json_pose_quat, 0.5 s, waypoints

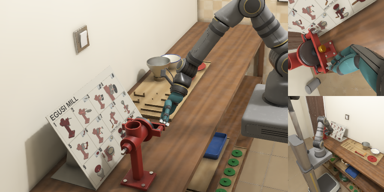R 410 332 178, -15 98 -15, 41 -8 -91, 1, tips 13 32 104, 18 46 105, 3 46 104. Base. Camera -59 1409 909, 39 -79 -47, -91 -41 -8
{"arm": {"position": [0.410, 0.332, 0.178], "rotation": [0.646, -0.730, -0.209, -0.079], "gripper": 0.001, "thumb": [0.013, 0.032, 0.104], "index": [0.018, 0.046, 0.105], "middle": [0.003, 0.046, 0.104]}, "base": [0.000, 0.000, 0.000]}

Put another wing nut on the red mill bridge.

{"arm": {"position": [0.410, 0.340, 0.178], "gripper": 0.000, "thumb": [0.014, 0.036, 0.103], "index": [0.018, 0.043, 0.104]}}
